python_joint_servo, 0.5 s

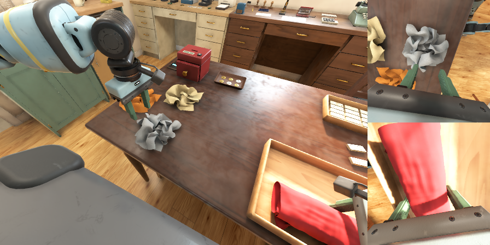R joints 134 68 -107 135 87 -81 -18, 383 -282 24, 0 1 -100, 100 -9 0, 81. L joints 142 62 -99 122 101 -92 -39, 441 286 118, -1 0 -100, -99 13 1, 50. Torso joints 287. Base. Head 25 50. Camera 220 32 423, 58 27 -77, 42 -91 0
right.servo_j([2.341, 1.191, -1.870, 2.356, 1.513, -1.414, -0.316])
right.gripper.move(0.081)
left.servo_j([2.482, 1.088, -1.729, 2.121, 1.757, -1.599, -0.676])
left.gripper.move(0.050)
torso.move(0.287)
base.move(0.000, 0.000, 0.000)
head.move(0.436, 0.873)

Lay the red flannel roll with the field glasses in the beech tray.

right.servo_j([2.337, 1.196, -1.870, 2.372, 1.506, -1.414, -0.306])
right.gripper.move(0.060)
